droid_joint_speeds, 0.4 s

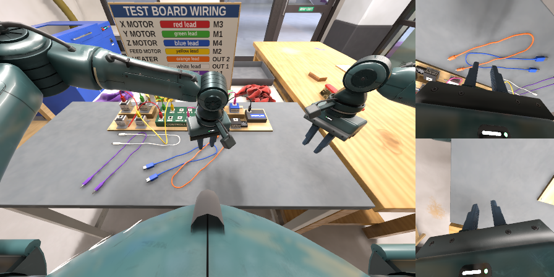R joints 99 70 -95 114 97 -94 -74, 391 -320 135, -5 1 -100, 89 46 -4, 28. L joints 104 13 -104 104 91 -80 -74, 415 5 112, 17 7 -98, -29 96 2, 28. Torso joints 419. Base. Head 0 47. Camera 109 0 466, 68 0 -73, 0 -100 0

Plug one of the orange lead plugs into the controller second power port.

[0.00, -0.04, -0.02, 0.14, -0.26, 0.03, -0.03, 0.75, 0.00, 0.02, -0.09, 0.09, -0.41, 0.18, -0.26, 0.49, 0.000, -0.001, -0.001, -0.001, 0.00, 0.00]
